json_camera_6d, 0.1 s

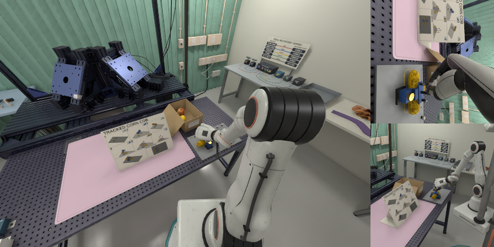R 140 97 916, 23 14 96, -93 -25 26, 1, tips 23 52 176, 23 84 178, 9 64 88, -14 61 79, -31 60 72. Base. Camera 848, 0 -71 -70
{"arm": {"position": [0.140, 0.097, 0.916], "rotation": [-0.281, 0.957, -0.073, -0.933, -0.254, 0.256], "gripper": 0.001, "thumb": [0.023, 0.052, 0.176], "index": [0.023, 0.084, 0.178], "middle": [0.009, 0.064, 0.088], "ring": [-0.014, 0.061, 0.079], "little": [-0.031, 0.060, 0.072]}, "base": [0.000, 0.000, 0.000]}

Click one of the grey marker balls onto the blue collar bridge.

{"arm": {"position": [0.140, 0.098, 0.918], "rotation": [-0.281, 0.957, -0.074, -0.933, -0.255, 0.254], "gripper": 0.000, "thumb": [0.025, 0.060, 0.173], "index": [0.024, 0.073, 0.175], "middle": [0.009, 0.064, 0.089], "ring": [-0.014, 0.062, 0.079], "little": [-0.031, 0.060, 0.072]}, "base": [0.000, 0.000, 0.000]}
